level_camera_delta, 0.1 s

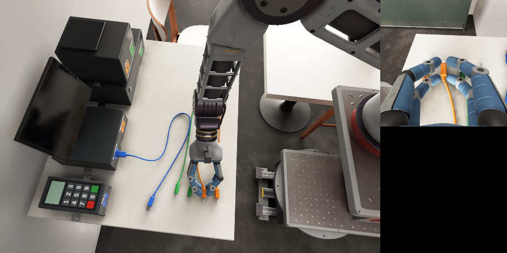R 69 732 135, 0 61 -79, -100 1 1, 8, tips 18 -11 147, 18 13 146, -18 13 147, -18 -14 146. Camera 759, 4 91 41, 100 -4 0

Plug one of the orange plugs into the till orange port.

R500500500500500500492t500506500i500495500m500495500r500504500
